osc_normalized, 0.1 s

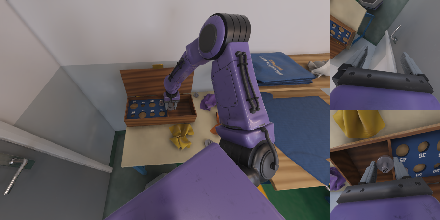R 485 -312 134, -1 0 -100, 46 89 -1, 48. L 471 351 616, 0 0 -100, 0 100 0, 94. Base. Head -31 54. Camera 113 -38 739, 50 -30 -81, -52 -85 0

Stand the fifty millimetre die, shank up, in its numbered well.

[0.080, 0.050, 0.004, 0.000, 0.000, 0.000, 0.19, 0.000, 0.000, 0.000, 0.000, 0.000, 0.000, -1.00, 0.000, 0.000, 0.000, 0.000, 0.000]
